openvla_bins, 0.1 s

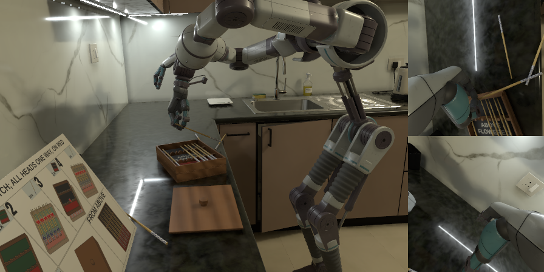R -155 -252 1686, 4 96 28, -98 9 -16, 119, tips 21 -14 152, 30 130 154, 6 130 154. L -88 -35 1414, 20 87 -45, 59 -48 -65, 0, tips 24 -49 133, 28 -67 135, 9 -55 80. Base. Camera 1284, -4 -96 -28

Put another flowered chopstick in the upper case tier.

128 128 128 128 128 128 255 128 128 128 128 128 128 128 128 128 126 128 125 125 141 123 0 128 128 128 128 128 128 128 128 128 128 128 128
